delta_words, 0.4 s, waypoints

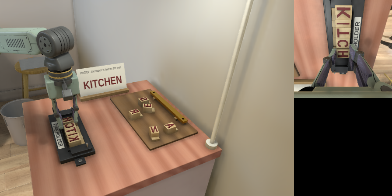R -223 445 582, 0 100 0, -88 0 -47, 33. Base. Camera 495, 3 52 85, 100 -6 0

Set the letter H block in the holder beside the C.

R right 2 down 5 near 2 close 6 B500500500
